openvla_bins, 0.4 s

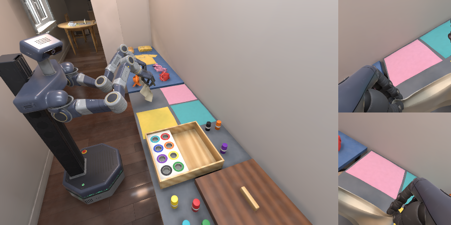R -159 -213 1162, -2 66 75, 95 -23 22, 0, tips 8 46 118, 20 43 123, 4 66 124, -12 53 121, -28 89 109. L -211 -308 1279, 10 86 50, -94 25 -22, 0, tips 16 -33 124, 21 -47 125, 4 -45 125, -12 -45 120, -27 -49 109. Base. Camera 750, -1 -78 -63

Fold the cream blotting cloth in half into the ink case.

128 115 118 128 128 128 0 128 128 128 128 128 128 128 128 128 128 128 128 128 128 128 128 116 118 128 128 128 0 128 128 128 128 128 128 128 128 128 128 128 128 128 128 128 128 128 128
